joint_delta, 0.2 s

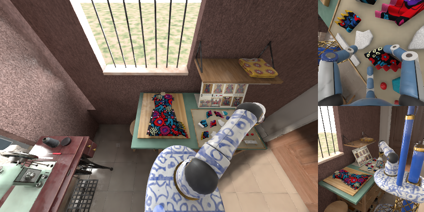R joints 45 72 -21 65 33 79 5, 360 -353 32, -9 52 -85, 17 -83 -53, 69, tips 0 -44 147, 38 20 146, -37 18 146. Torso joints 591. Base. Head 0 52. Camera 15 151 829, 62 0 -78, 0 -100 0

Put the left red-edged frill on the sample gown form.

R501504502499502499500502t500502500i499502501m501504501 B500500500 E501500
